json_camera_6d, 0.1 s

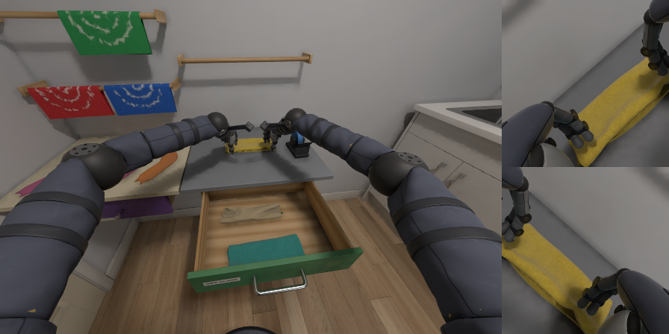R 85 -102 757, -9 66 75, -30 -73 61, 43, tips 15 18 125, 24 76 126, 6 76 126, -10 40 66, -21 39 60. L -79 -89 742, 5 65 76, -5 76 -65, 43, tips 15 -18 124, 24 -76 125, 6 -76 125, -10 -40 67, -22 -39 59. Base. Head 0 39. Camera 1256, 0 -78 -63
{"right": {"position": [0.085, -0.102, 0.757], "rotation": [-0.949, 0.170, -0.266, -0.302, -0.731, 0.612], "gripper": 0.043, "thumb": [0.015, 0.018, 0.125], "index": [0.024, 0.076, 0.126], "middle": [0.006, 0.076, 0.126], "ring": [-0.010, 0.040, 0.066], "little": [-0.021, 0.039, 0.060]}, "left": {"position": [-0.079, -0.089, 0.742], "rotation": [0.998, 0.002, -0.068, -0.046, 0.761, -0.647], "gripper": 0.043, "thumb": [0.015, -0.018, 0.124], "index": [0.024, -0.076, 0.125], "middle": [0.006, -0.076, 0.125], "ring": [-0.010, -0.040, 0.067], "little": [-0.022, -0.039, 0.059]}, "base": [0.000, 0.000, 0.000], "head": [-0.001, 0.681]}

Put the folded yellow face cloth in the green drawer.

{"right": {"position": [0.081, -0.111, 0.780], "rotation": [-0.950, 0.170, -0.263, -0.300, -0.735, 0.608], "gripper": 0.043, "thumb": [0.015, 0.018, 0.125], "index": [0.024, 0.076, 0.125], "middle": [0.006, 0.076, 0.125], "ring": [-0.010, 0.040, 0.066], "little": [-0.021, 0.039, 0.059]}, "left": {"position": [-0.082, -0.097, 0.763], "rotation": [0.998, 0.001, -0.067, -0.044, 0.765, -0.643], "gripper": 0.043, "thumb": [0.015, -0.018, 0.124], "index": [0.024, -0.076, 0.125], "middle": [0.006, -0.076, 0.125], "ring": [-0.010, -0.041, 0.066], "little": [-0.021, -0.039, 0.059]}, "base": [0.000, 0.000, 0.000], "head": [-0.002, 0.681]}
